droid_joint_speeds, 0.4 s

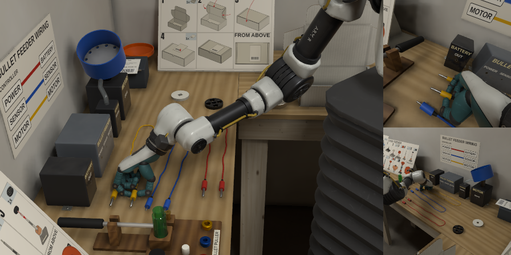R joints -4 28 86 13 -43 54, 447 -434 -4, 23 25 -94, 75 -66 1, 4, tips 18 32 106, 19 59 108, 6 43 74, -10 40 66, -21 39 60. Torso joints 426. Base. Camera 883 451 809, -49 -69 -53, -80 59 -4

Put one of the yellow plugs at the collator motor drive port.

[0.00, 0.00, 0.00, 0.00, 0.00, 0.00, 1.00, 0.003, 0.021, -0.012, 0.005, -0.020, -0.013, 0.000, 0.000, -0.008, 0.000, 0.000, -0.007, 0.002, -0.002, -0.007, 0.000, 0.000, 0.000, 0.000]
